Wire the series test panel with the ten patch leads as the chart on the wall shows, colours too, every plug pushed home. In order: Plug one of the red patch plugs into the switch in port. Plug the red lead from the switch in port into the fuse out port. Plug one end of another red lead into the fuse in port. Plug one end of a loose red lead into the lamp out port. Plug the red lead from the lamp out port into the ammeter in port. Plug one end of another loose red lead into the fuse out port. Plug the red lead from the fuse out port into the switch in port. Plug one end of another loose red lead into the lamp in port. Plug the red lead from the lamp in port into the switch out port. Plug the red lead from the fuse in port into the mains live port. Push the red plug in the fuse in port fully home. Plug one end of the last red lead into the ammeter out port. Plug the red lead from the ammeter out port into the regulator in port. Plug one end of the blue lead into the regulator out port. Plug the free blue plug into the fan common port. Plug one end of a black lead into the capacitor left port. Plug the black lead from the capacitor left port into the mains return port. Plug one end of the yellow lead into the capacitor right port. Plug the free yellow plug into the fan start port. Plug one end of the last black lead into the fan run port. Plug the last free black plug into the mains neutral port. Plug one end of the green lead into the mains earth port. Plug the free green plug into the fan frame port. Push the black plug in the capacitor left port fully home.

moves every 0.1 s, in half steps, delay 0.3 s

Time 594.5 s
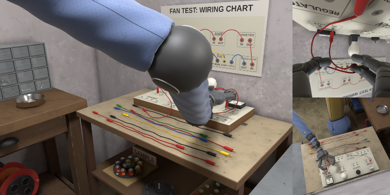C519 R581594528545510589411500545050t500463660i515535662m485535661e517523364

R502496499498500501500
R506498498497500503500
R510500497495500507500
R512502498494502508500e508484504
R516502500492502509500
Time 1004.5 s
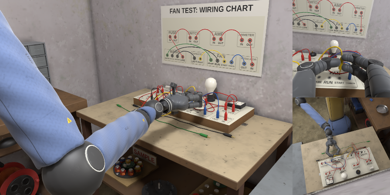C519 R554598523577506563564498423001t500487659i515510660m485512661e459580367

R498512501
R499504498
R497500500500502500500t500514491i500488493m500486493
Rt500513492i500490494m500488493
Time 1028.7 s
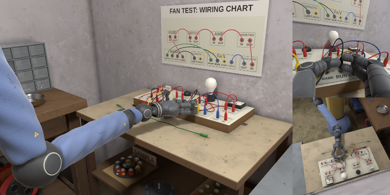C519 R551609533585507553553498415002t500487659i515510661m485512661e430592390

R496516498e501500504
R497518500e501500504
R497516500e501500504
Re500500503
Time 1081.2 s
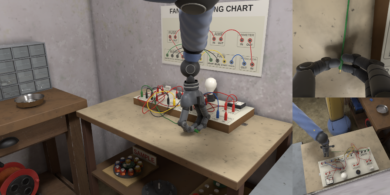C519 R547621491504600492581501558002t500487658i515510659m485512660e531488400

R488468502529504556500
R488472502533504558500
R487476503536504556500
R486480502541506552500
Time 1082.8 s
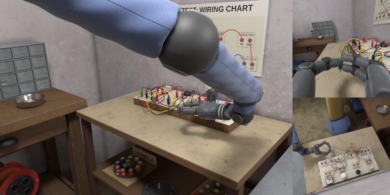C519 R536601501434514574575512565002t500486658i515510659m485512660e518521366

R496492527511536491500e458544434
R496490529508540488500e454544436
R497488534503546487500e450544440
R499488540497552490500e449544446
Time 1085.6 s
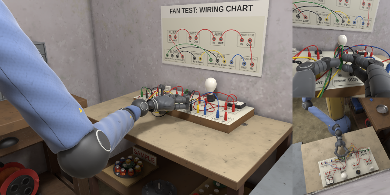C519 R544604539579508561561500421002t500486658i515510660m485512660e462580379

Re441528513
Re439524515
Re440522519
R496498498e441520520
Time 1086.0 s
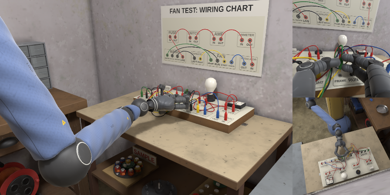C519 R544604539579508561561500421002t500486658i515510660m485512660e452585380

Re440520525
Re441518526
hold
R497496500t500517489i500486492m500485491
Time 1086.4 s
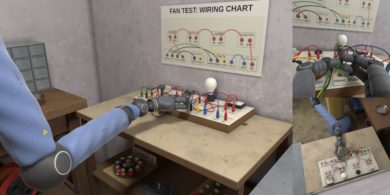C519 R544604539579508561561500421002t500486658i515510660m485512660e435591385

hold
hold
hold
hold
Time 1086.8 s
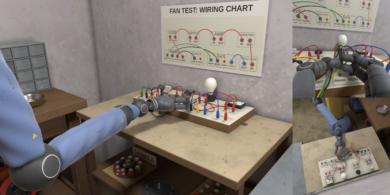C519 R544604539579508561561500421002t500486659i515510660m485512660e430592386

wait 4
R496500498
R495504497
R496508498
R498508501
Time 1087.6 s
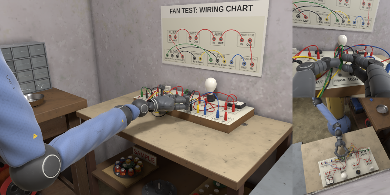C519 R544604539579508561561500421002t500486659i515510660m485512660e430592386

R501504502
R503502503
R503502503
R501502502
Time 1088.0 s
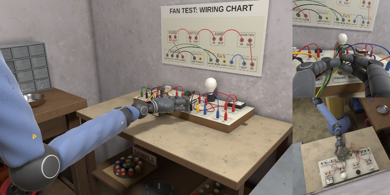C519 R543607539579508561561500421002t500486659i515510660m485512660e430592387

R498502501
R497500500
R496500498
R496502498
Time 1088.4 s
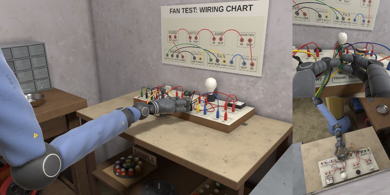C519 R545608539579508561561500421002t500486659i515510660m485512660e430592388

hold
R497500500
hold
hold
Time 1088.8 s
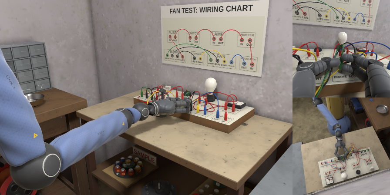C519 R544609539579508561561500421002t500486659i515510660m485512660e430592388

R496502501497500497500
R496506501495500497500
R496510501
R497514500
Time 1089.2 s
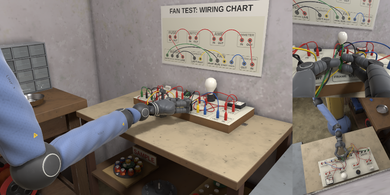C519 R544609539579507561561499421002t500486659i515510660m485512660e430592388

R497514500
R496516498
R496518498
R497518500
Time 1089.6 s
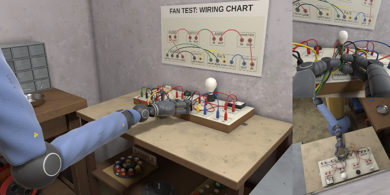C519 R544610540579507561561497421002t500486659i515510660m485512660e430592389

R496516498
hold
R496510498
R496502498
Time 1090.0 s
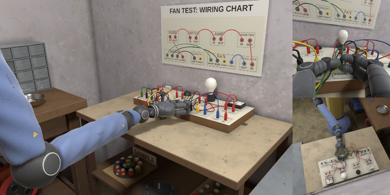C519 R544611540579507561561497421002t500486659i515510660m485512660e430592389

hold
hold
R496494498
R496488498
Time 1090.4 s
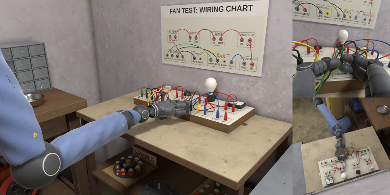C519 R544611540579508561561497421002t500486659i515510660m485512660e430592389

R497484500
R497478500
R496474498
R494476500
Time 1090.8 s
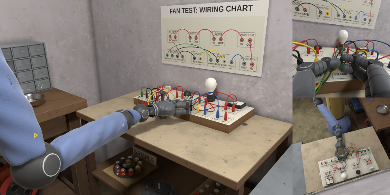C519 R544610540579508561561497421002t500486659i515510660m485512660e430592388

R496480501
R498482501
R500486500
R499490498
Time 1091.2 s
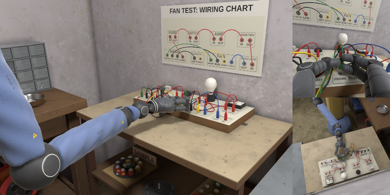C519 R544606539579508561561497421002t500486659i515510660m485512660e430592388

R497492500
hold
hold
hold
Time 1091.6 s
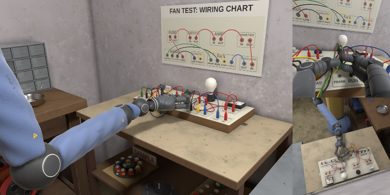C519 R544604539579508561561497421002t500486659i515510660m485512660e430592388

R497496500
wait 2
R493502495500500497500
R491508495
R495510497
R497508500
R501506502
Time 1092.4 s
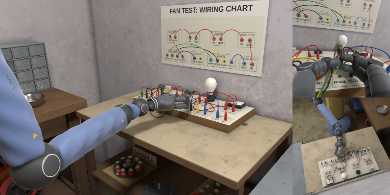C519 R544604539579507561561497421002t500486659i515510660m485512660e430592387

R503504503
R503502503
R500500503
R498500501e508498501
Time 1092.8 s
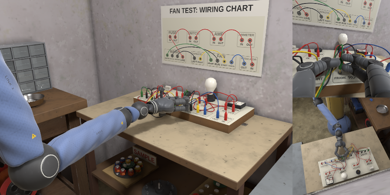C519 R544607539579507561561497421002t500486659i515510660m485512660e429592388

R496502498e507498499
R497502497e504498502
R497502500e503498503
hold
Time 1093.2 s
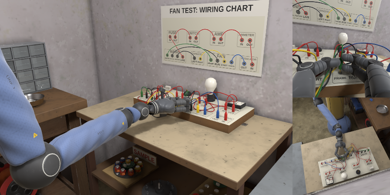C519 R544608540579507561561497421002t500486659i515510660m485512660e430592388

hold
hold
R497504497
R496508498
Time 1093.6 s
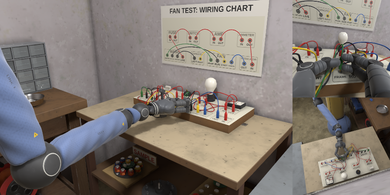C519 R544609540579507561561497421002t500486659i515510660m485512660e430592388

R496510498498500501500
R497512500
R496514498
R496516498
R496518498
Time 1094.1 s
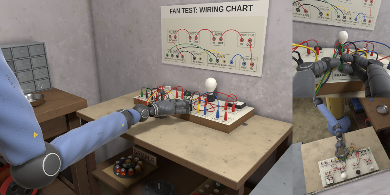C519 R544610540579507561561497421002t500486659i515510660m485512660e430592389

R497516500
hold
hold
R496506498
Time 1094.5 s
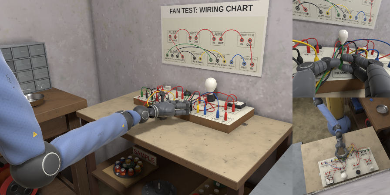C519 R544612540579507561561497421002t500486659i515510660m485512660e430592389

R496500498
R496498498
hold
hold
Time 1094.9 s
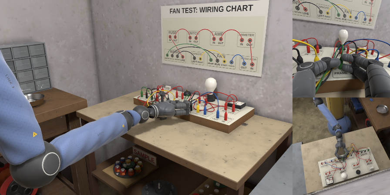C519 R544612540579508560561496421002t500486659i515510660m485512660e430592389

Rt500516490i500488493m500486493
Rt500508495i500496496m500494496
Rt500498499i500505499m500503499
Rt500494501i500508500m500506500
Rt500493500i500509500m500507500
Rt500494500i500506500m500507500
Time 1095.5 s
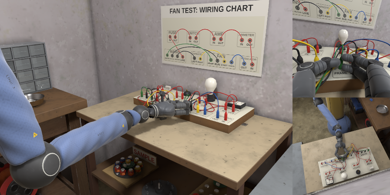C519 R544612539579508561561496421002t500486659i515510660m485512660e430592389

Ri500502500
Rm500504500
Rt500499500
Rm500502501
